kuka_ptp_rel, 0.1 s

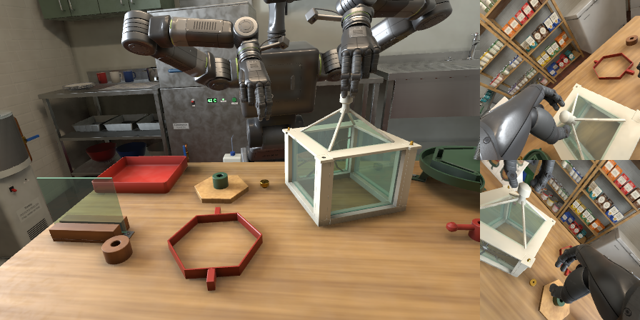R joints 136 42 -102 129 -98 78 -95, 429 -108 217, 0 0 -100, 100 7 0, 35, tips 15 22 124, 24 72 125, 6 71 126, -10 40 66, -21 39 59. L joints 137 36 -103 106 88 -66 57, 526 79 278, 6 -2 -100, -95 29 -7, 39, tips 14 -20 124, 24 -74 126, 6 -73 125, -10 -41 66, -22 -39 60. Torso joints 177. Base. Camera 1163 -196 399, -92 3 -39, 6 100 -7

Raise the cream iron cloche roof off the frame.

R: PTP_REL {A1 -0.14, A2 0.01, A3 -0.10, A4 0.06, A5 -0.16, A6 -0.07, A7 0.08}
L: PTP_REL {A1 -0.29, A2 0.09, A3 -1.05, A4 0.74, A5 -0.95, A6 1.00, A7 0.88}
L: GRIP(38.2)
SET_torso({t1 0.8})
